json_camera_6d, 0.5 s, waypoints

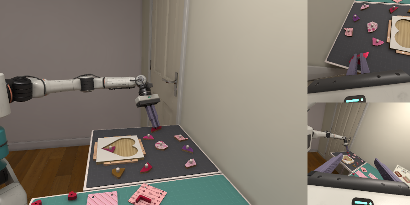R -471 3 348, 73 -10 68, 68 -5 -73, 128. L 12 119 1044, 32 92 -24, -81 13 -56, 11. Base. Camera 435, 3 -96 -28
{"right": {"position": [-0.471, 0.003, 0.348], "rotation": [-0.107, -0.994, -0.036, 0.680, -0.047, -0.732], "gripper": 0.128}, "left": {"position": [0.012, 0.119, 1.044], "rotation": [0.483, -0.380, -0.789, -0.815, 0.134, -0.564], "gripper": 0.011}, "base": [0.000, 0.000, 0.000]}

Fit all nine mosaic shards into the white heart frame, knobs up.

{"right": {"position": [-0.471, 0.003, 0.348], "rotation": [-0.107, -0.994, -0.036, 0.680, -0.047, -0.732], "gripper": 0.128}, "left": {"position": [0.010, 0.099, 1.032], "rotation": [0.532, -0.388, -0.753, -0.768, 0.153, -0.621], "gripper": 0.000}, "base": [0.000, 0.000, 0.000]}
